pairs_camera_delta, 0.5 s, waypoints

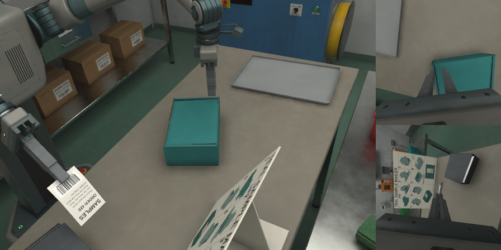R -282 117 752, 69 72 3, -45 40 80, 0. L 77 -115 1074, 10 77 63, -9 64 -76, 25. Base. Camera 1580, -10 -77 -64

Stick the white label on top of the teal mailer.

R: position x=+158 y=-101 z=+98 rotation rx=-1.6 ry=-11.7 rz=-9.4 grip=-1 | L: position x=+0 y=+0 z=+0 | base forward=+0 left=+0 turn_left=+0.0
